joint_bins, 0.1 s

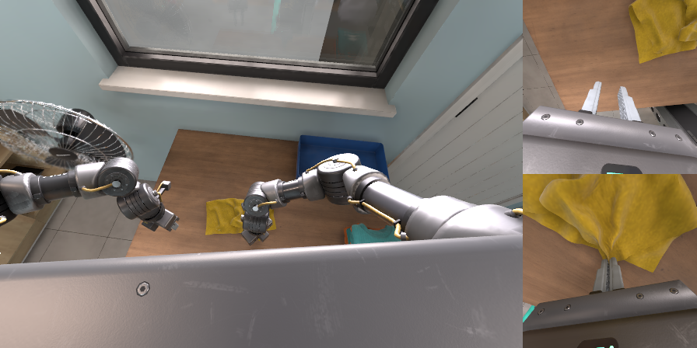R joints 47 -3 -112 74 -60 -36 126, 302 0 14, 0 -1 -100, 64 -77 1, 2. L joints 51 48 -92 116 -71 -36 121, 328 297 141, -1 -1 -100, -51 -86 1, 31. Torso joints 938. Base. Camera 115 -3 855, 48 -3 -88, -6 -100 0

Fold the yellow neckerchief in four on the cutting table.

129 129 129 130 127 128 128 11 128 127 128 127 128 128 125 72 128 128 128 128
